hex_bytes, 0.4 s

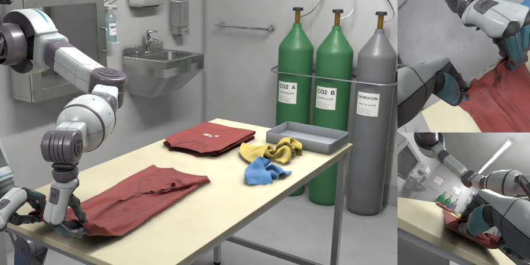R -461 697 1486, 46 60 65, 35 -80 49, 1, tips 21 45 154, 30 67 155, 6 66 154. L -325 690 1393, 38 77 51, 46 -64 62, 1, tips 21 -40 154, 30 -61 154, 6 -62 155. Base. Camera 764, 0 29 96, 100 0 0

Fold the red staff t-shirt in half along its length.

807A837649357F77F1FFF800800800800800800800800800818A406D79177FC7F2FFF800800800800800800800800800800800800
